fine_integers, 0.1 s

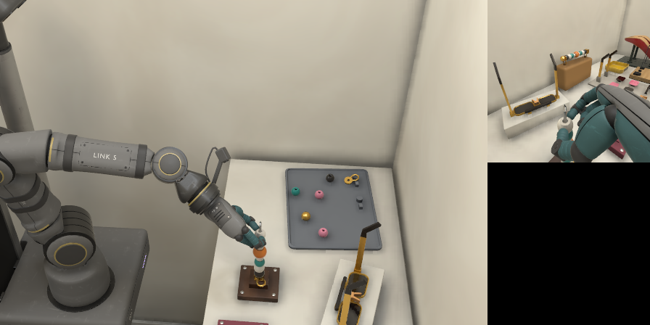R 464 -64 964, 66 26 -71, 37 -93 1, 8, tips 14 24 91, 15 53 92, 6 37 56. Base. Camera 489 -868 1824, -6 76 -65, 100 7 0
46366,-6387,96447,-27310,-5294,-11299,848,1434,2377,9098,1462,5307,9222,567,3662,5554,0,0,0

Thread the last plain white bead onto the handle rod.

46402,-6434,96443,-27309,-5296,-11301,1098,1436,2220,9075,1462,5507,9222,568,3661,5565,5,7,-5
